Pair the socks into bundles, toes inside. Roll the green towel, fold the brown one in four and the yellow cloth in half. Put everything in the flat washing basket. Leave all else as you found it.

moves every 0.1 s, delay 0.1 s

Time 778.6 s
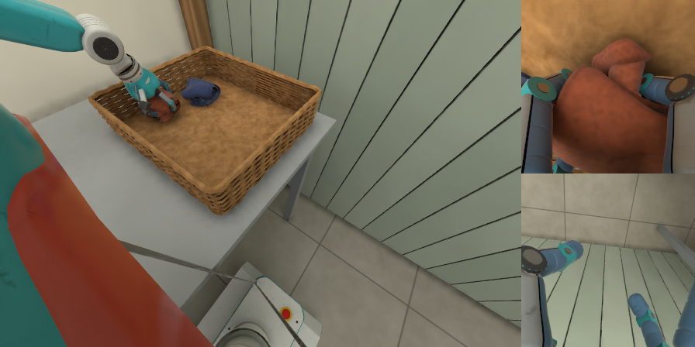C554 R595532263500600500474500597060t500463624i596500609m500536623r408500612e626473197 L424587378513594532464534413051t500533623i531500623m500469623r468500623e381499312 E537554

L500498500498500500500t500509500i511500500m500489500r490500500
L500498500498500501500t500503500i504500500m500496500r496500500
L500498500498500501500t500510500i510500500m500490500r490500500
Lt500503500i503500500m500497500r497500500
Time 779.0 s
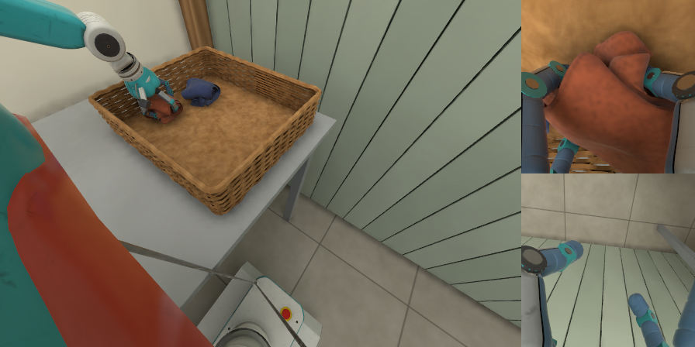C554 R595532263500600500474500597060t500463624i596500609m500536623r408500612e626473197 L424587379512595530463532413067t500540624i540500623m500460623r460500623e381499312 E537554

L500499500498500501500t500508500i508500500m500492500r492500500
L499499500498500501500t500503500i504500500m500496500r496500500
L500499500498500501500t500506500i507500500m500493500r493500500
hold
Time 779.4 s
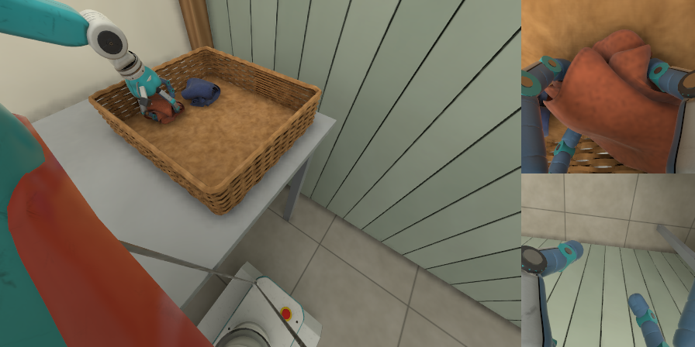C554 R595532263500600500474500597060t500463624i596500609m500536623r408500612e626473197 L424587378511596527463529412081t500547624i547500623m500453624r453500623e382499314 E537554

L500498500498500500500t500505500i505500500m500495500r495500500
L499499500498500501500i504500500m500496500r496500500
L500499500498500501500t500504500i504500500m500496500r496500500
L501499500498500501500i504500500m500496500r496500500
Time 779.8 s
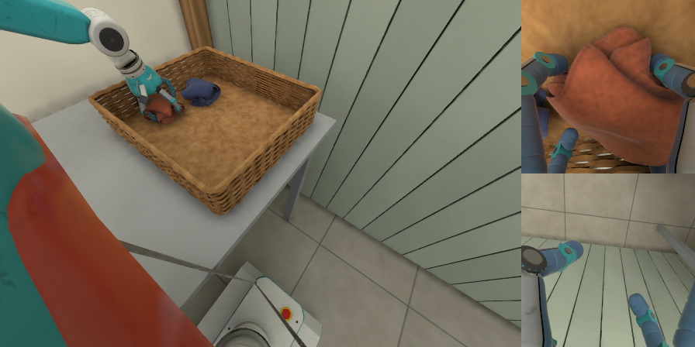C554 R595532263500600500474500597060t500463624i596500609m500536623r408500612e626473197 L424587379510597524463526411092t500553624i552500623m500448624r448500623e383499314 E537554

L500498500498500501500t500503500i504500500m500496500r496500500
Lt500503500
L499499500498499501500t500504500i503500500m500497500r497500500
Li503500500m500497500r497500500
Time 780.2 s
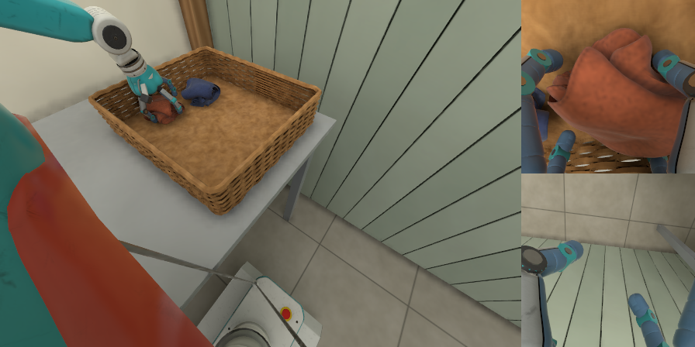C554 R595532263500600500474500597060t500463624i596500609m500536623r408500612e626473197 L424587379509597522462524410099t500556624i556500623m500444624r444500623e384499315 E537554

L501498500498500500500t500503500i504500500m500496500r496500500
L500498500498500500500t500503500i504500500r496500500
L500499501498500501500t500503500i504500500m500496500r496500500
Lt500503499m500496499
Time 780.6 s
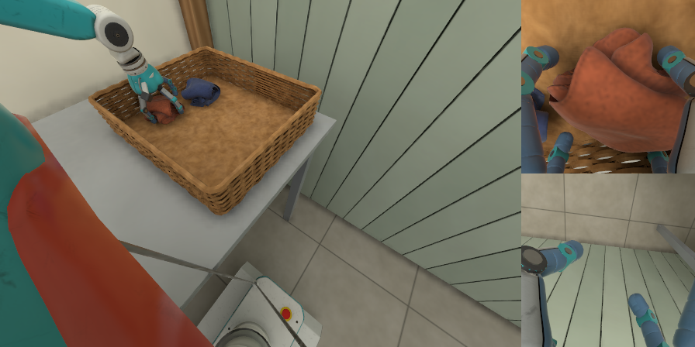C554 R595532263500600500474500597060t500463624i596500609m500536623r408500612e626473197 L424587379508598518463520409107t500560624i561500624m500440624r440500624e386499316 E537554

L500498500499500501500t500503499i503500499m500496499r497500499
L500496500498500501500r498500500
L500488500497500501500i502500500r498500500
L499479499497500501500i501500500
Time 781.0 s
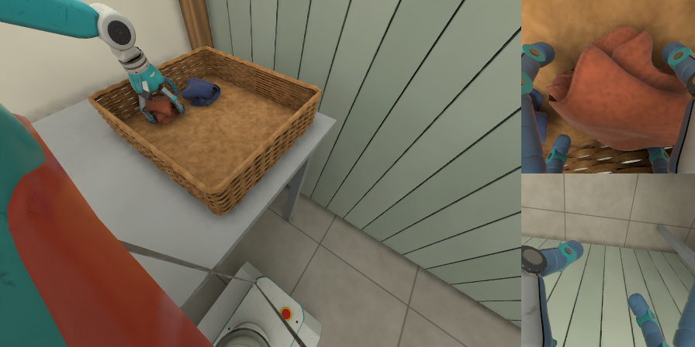C554 R595532263500600500474500597060t500463624i596500609m500536623r408500612e626473197 L424587379506598516463518409114t500563623i563500623m500436623r437500623e386499317 E537554

L499474498497500501500
L499474498496500501500
L499474499496500502500
L500474497497500502500
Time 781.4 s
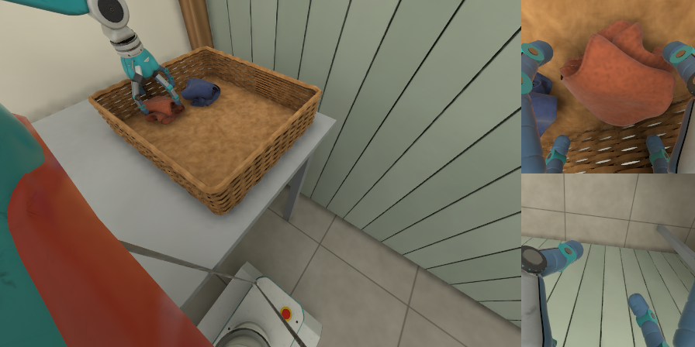C554 R595532263500600500474500597060t500463624i596500609m500536623r408500612e626473197 L424576379504599511462511408115t500564623i564500623m500436623r435500623e384492319 E537554

L505475490497500501500
L510476482
L512477478498500501500
L512477478498500501500
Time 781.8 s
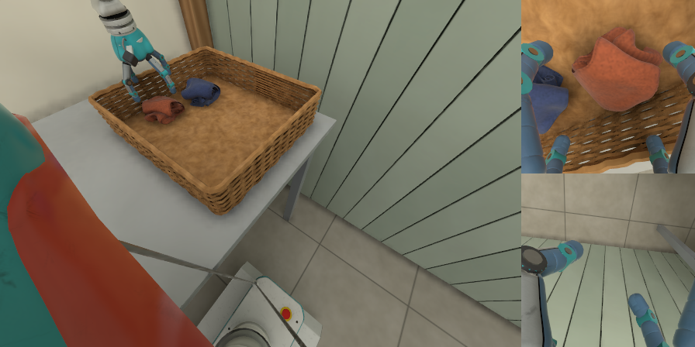C554 R595532263500600500474500597060t500463624i596500609m500536623r408500612e626473197 L427566373503600507462508408115t500564623i564500623m500436623r435500623e381484319 E537554

L512477478498500500500
L512477478498500500500
L513477478498500501500
L513477478498500501500
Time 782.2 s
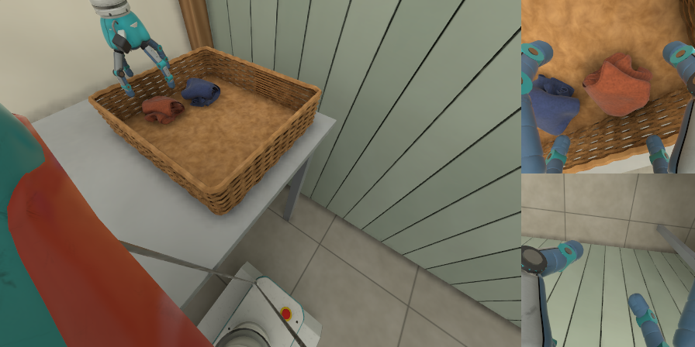C554 R595532263500600500474500597060t500463624i596500609m500536623r408500612e626473197 L432556364501600504462505408115t500564623i564500623m500436623r435500623e378477318 E537554

L512477478498500500500e498480501
L512477478498500500500e499482501
L513476478498500501500
L512478479498500501500
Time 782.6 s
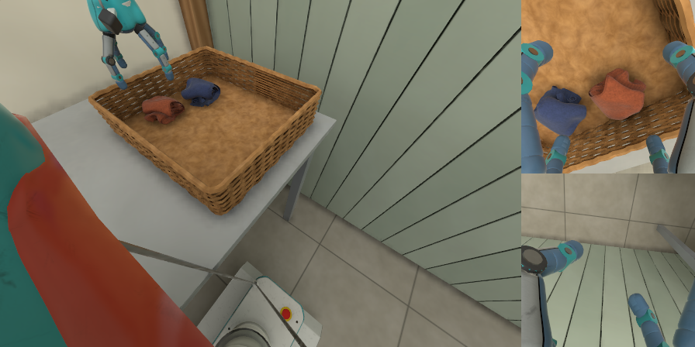C554 R595532263500600500474500597060t500463624i596500609m500536623r408500612e626473197 L438547354500600502462502408115t500564623i564500623m500436623r435500623e378470319 E537554

L507486487
hold
hold
hold
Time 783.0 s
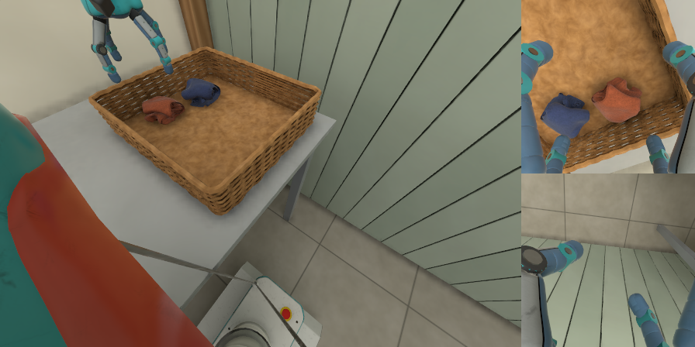C554 R595532263500600500474500597060t500463624i596500609m500536623r408500612e626473197 L440542349499600500462500408115t500564623i564500623m500436623r435500623e378468319 E537554

L513495498500505500500
L527491495500509500500
L532490494499511500500
L532490495499512500500
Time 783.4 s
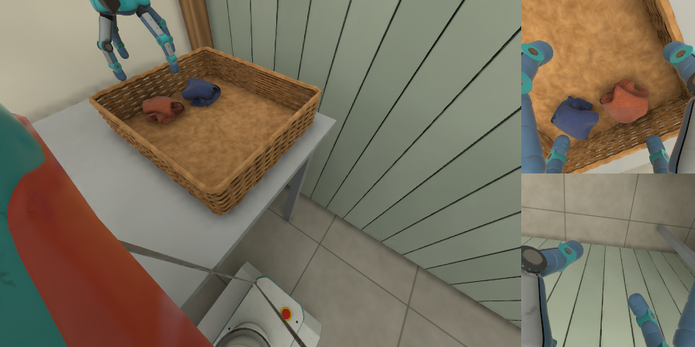C554 R595532263500600500474500597060t500463624i596500609m500536623r408500612e626473197 L446541349500600500455500410115t500564623i564500623m500436623r435500623e381472321 E537554

L532490495500512500500
L531489494500511500500
L531489494500511499500
L531490494500512499500
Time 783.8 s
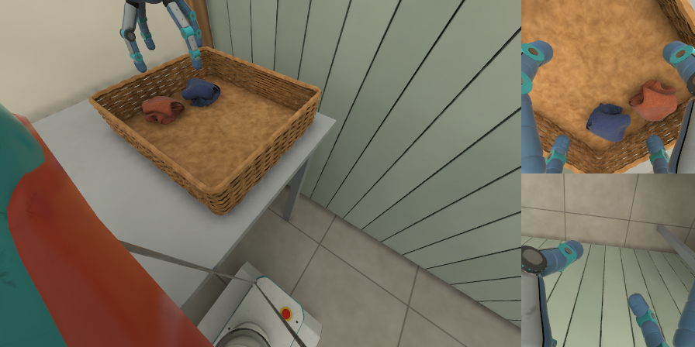C554 R595532263500600500474500597060t500463624i596500609m500536623r408500612e626473197 L461536346499600500439500421115t500564623i564500623m500436623r435500623e392482329 E537554

L531490495500512500500
L529490495500510500500
L518493496500506500500
L506497498
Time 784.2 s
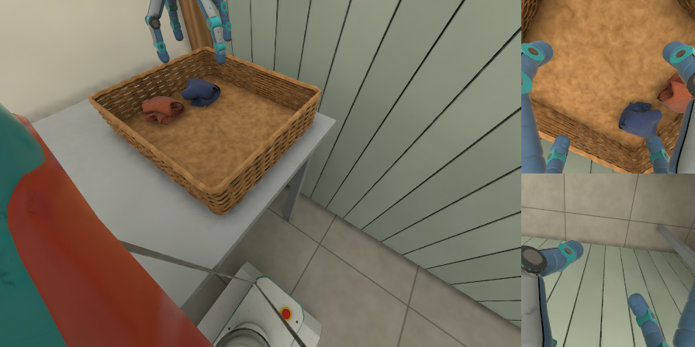C554 R595532263500600500474500597060t500463624i596500609m500536623r408500612e626473197 L474533344500600500427500432115t500564623i564500623m500436623r435500623e403486334 E537554

hold
hold
hold
Lt500502501i505500499m500499501r495500499
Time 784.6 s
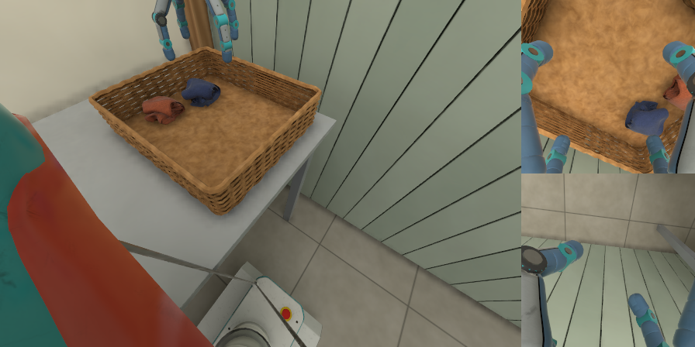C554 R595532263500600500474500597060t500463624i596500609m500536623r408500612e626473197 L474532344500600500427500432115t500564623i564500623m500436623r435500623e403486335 E537554

Lt500505501i516500496m500496501r484500495
Lt500507500i522500492m500494500r479500492
Lt500506500i525500488m500494500r476500488
Li518500489m500496500r482500489
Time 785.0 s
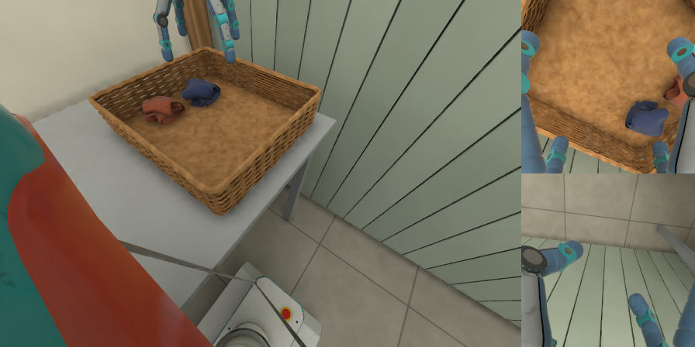C554 R595532263500600500474500597060t500463624i596500609m500536623r408500612e626473197 L474532344500600500427500432124t500569623i578500620m500432623r422500620e403486334 E537554

Lm500498500
Lr495500496
Li502500498
hold
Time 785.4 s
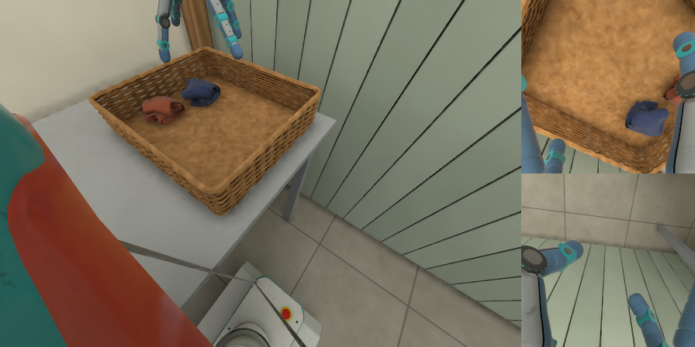C554 R595532263500600500474500597060t500463624i596500609m500536623r408500612e626473197 L474532344500600500427500432126t500572624i595500610m500428623r404500609e403486334 E537554

B494500500
Li502500498 B484500500
B474500500
B465500500
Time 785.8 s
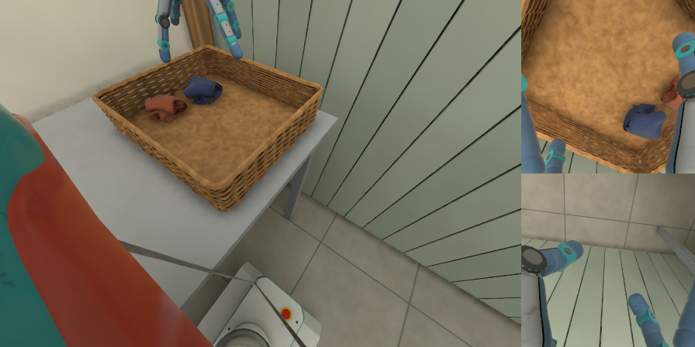C555 R595532263500600500474500597060t500463624i596500609m500536623r408500612e626473196 L474533344500600500427500432126t500572624i595500610m500428623r404500609e403486334 E537554

B455500500
B447500499
B441500499
B436500499
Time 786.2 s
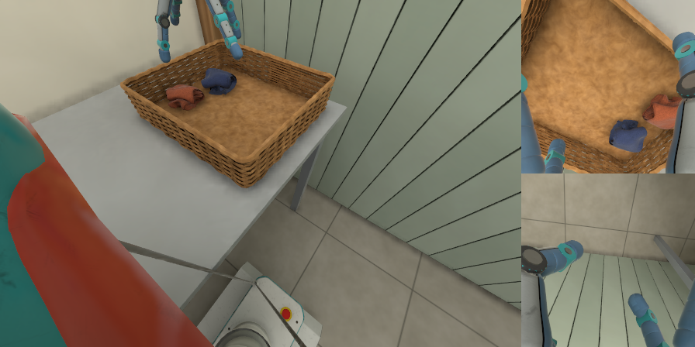C555 R595532263500600500474500597060t500463624i596500609m500536623r408500612e626473197 L474533344500600500427500432126t500572624i595500610m500428623r404500609e403486334 E537554

B434500499
B433500499
B434500499
B438500499
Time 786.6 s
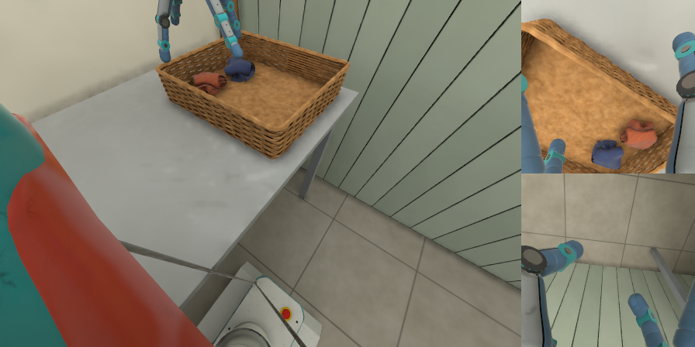C554 R595532263500600500474500597060t500463624i596500609m500536623r408500612e626473197 L474532344500600500427500432126t500572624i595500610m500428623r404500609e403486335 E537554

B444500499
B451500499
B459500499
B469500499
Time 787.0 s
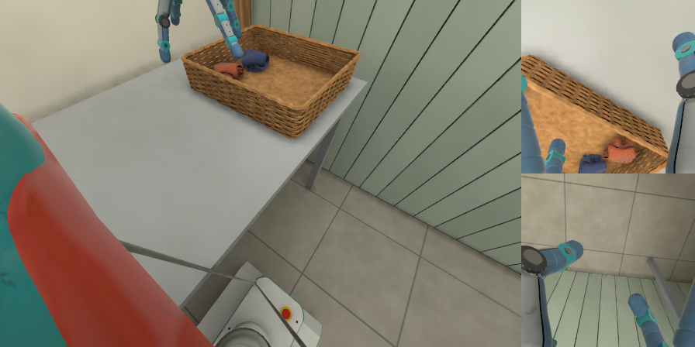C554 R595532263500600500474500597060t500463624i596500609m500536623r408500612e626474197 L475532344500600500427500432126t500572624i595500610m500428623r404500609e403486335 E537554

B480500499
B490500499
B497500502
B499500508
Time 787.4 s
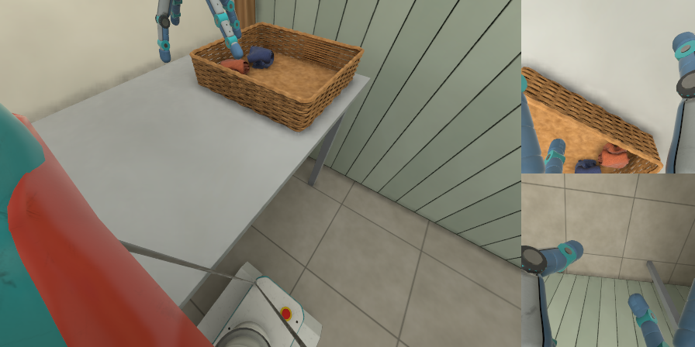C554 R595532263500600500474500597060t500463624i596500609m500536623r408500612e626473197 L474532344500600500427500432126t500572624i595500610m500428623r404500609e403486335 E537554

B498500516
B497501525
L497498498 B496501533
R499499500 B494502539
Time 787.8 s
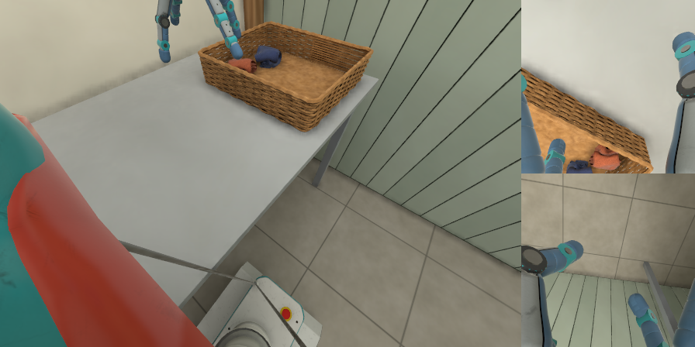C554 R595532263500600500474500597060t500463624i596500609m500536623r408500612e626473196 L474532344500600500427500432126t500572624i595500610m500428623r404500609e404486336 E537554

B493503544
B492504550
B491505557
R499498500 L499499499 B490506564
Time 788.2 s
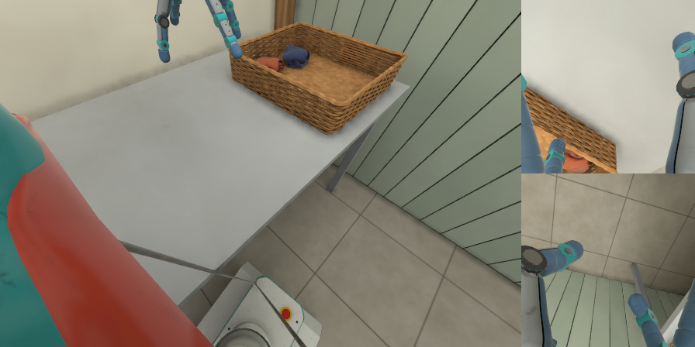C554 R595532263500600500474500597060t500463624i596500609m500536623r408500612e626474197 L474532344500600500427500432126t500572624i595500610m500428623r404500609e403486334 E537554

B489508571
L499499500 B488509577
B488511585
R499499500 B488512592
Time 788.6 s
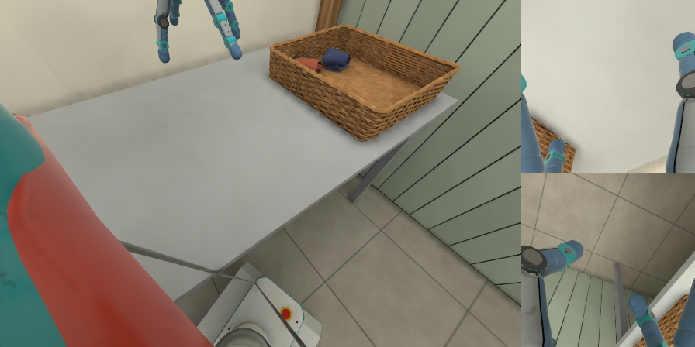C554 R595532263500600500474500597060t500463624i596500609m500536623r408500612e626474195 L474532344500600500427500432126t500572624i595500609m500428623r404500609e406486337 E537554

L499499500 B488514598
B488516605
R500499500500499500500 B488517610
R500499501 B488519612
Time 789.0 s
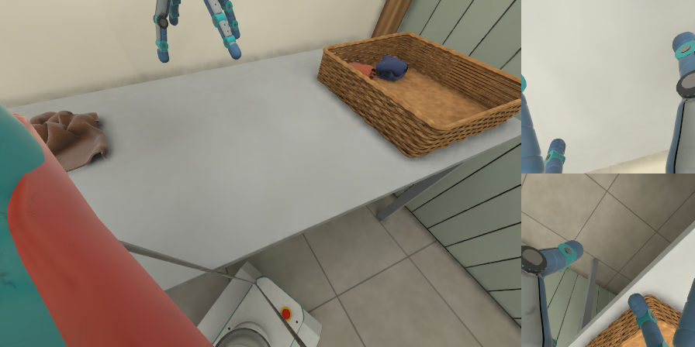C554 R595532263500600500474500597060t500463624i596500609m500536623r408500612e626474198 L474532344500600500427500432126t500572624i595500609m500428623r404500609e402486334 E537554

L499499500 B489521613
B489523614
B488525611
B487527611
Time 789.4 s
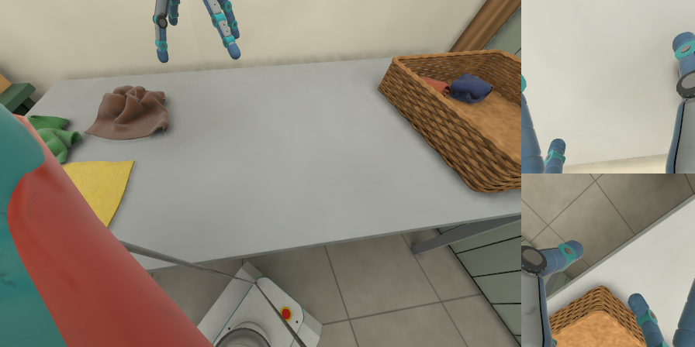C554 R595532263500600500474500596060t500463624i596500609m500536623r408500612e626474194 L474533344500600500427500432126t500572624i595500609m500428623r404500609e406486337 E537554

B488529611
B488532609
B488533606
B488535604
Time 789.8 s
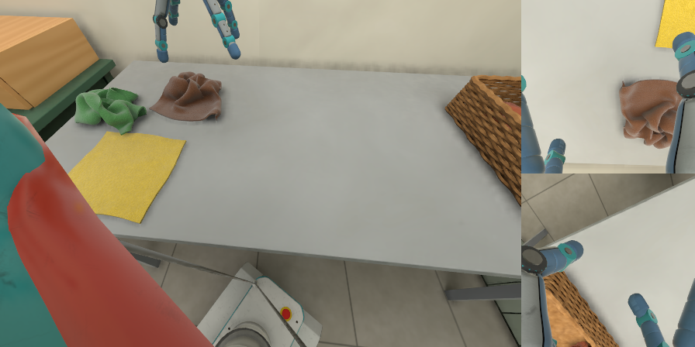C554 R595532263500600500474500596060t500463624i596500609m500536623r408500612e626474198 L474533344500600500427500432126t500572624i595500609m500428623r404500609e402486334 E537554

B488537598
B488540594
R499499500 B488542593
B489544585
